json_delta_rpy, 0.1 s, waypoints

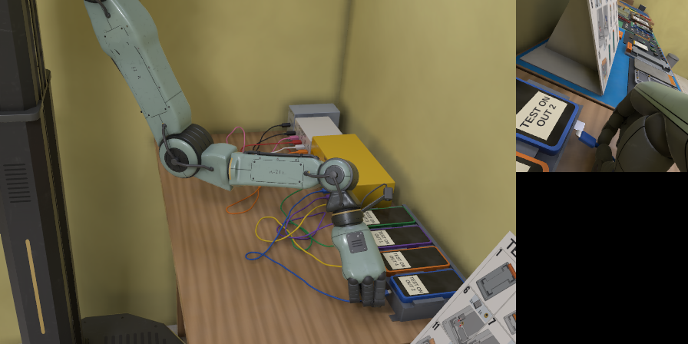R 575 -411 22, 19 -2 -98, -9 -100 1, 0, tips 21 48 129, 25 64 131, 8 53 83, -13 50 74. Base. Camera 127 -1262 830, 20 85 -49, 98 -20 5

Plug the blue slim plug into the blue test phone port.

{"arm": {"position": {"x": -0.5, "y": -0.1, "z": 0.0}, "rotation": {"roll": 0.0, "pitch": -0.1, "yaw": -0.1}, "thumb": {"thumb_x": 2.2, "thumb_y": 8.9, "thumb_z": -5.0}, "index": {"index_x": 1.7, "index_y": -8.5, "index_z": -4.5}, "middle": {"middle_x": 0.0, "middle_y": -0.1, "middle_z": -0.7}, "ring": {"ring_x": 0.0, "ring_y": 0.0, "ring_z": -0.7}}, "base": {"forward": -0.2, "left": 0.0, "turn_left": 0.0}}
